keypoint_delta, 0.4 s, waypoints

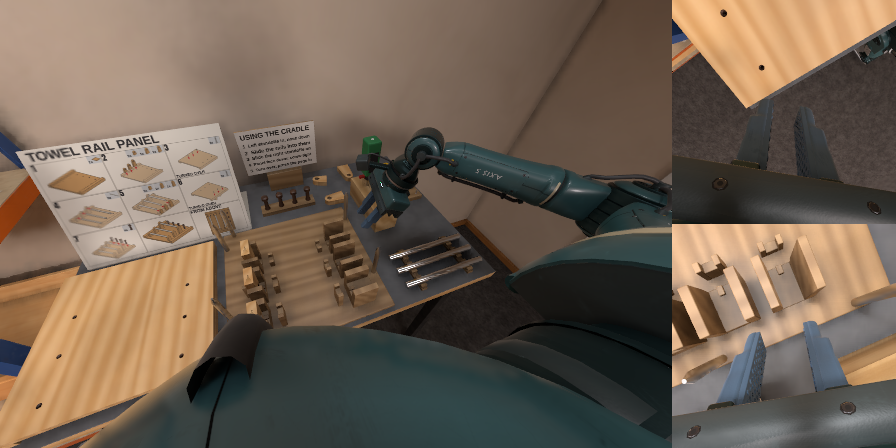R 70 401 386, -43 90 5, -15 -12 98, 33. L -481 362 21, 0 100 -1, 90 0 -43, 20. Base. Head -20 48. Camera 528, 0 74 67, 100 0 0

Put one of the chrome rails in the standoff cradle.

R610499501609517493590529489 B500500500
